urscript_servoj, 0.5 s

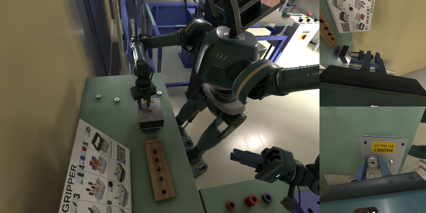R joints 82 21 -81 98 -97 97 165, 432 -33 124, -1 1 -100, -100 -2 1, 34. L joints 6 139 -68 120 -121 -83 117, 314 407 301, 74 -67 0, -1 -1 100, 13. Torso joints 362. Base. Camera 620 505 728, -31 -61 -73, -91 41 4
servoj([1.4230, 0.3599, -1.4113, 1.7152, -1.6857, 1.6896, 2.8836]) # right
rq_move(176) # right
servoj([0.0999, 2.4177, -1.1955, 2.0990, -2.1116, -1.4496, 2.0494]) # left
rq_move(225) # left
set_torso([0.362])
set_base([0.000, 0.000, 0.0000])

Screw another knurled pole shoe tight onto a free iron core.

servoj([1.4702, 0.4937, -1.3736, 1.6882, -1.6334, 1.7261, 2.3820]) # right
rq_move(148) # right
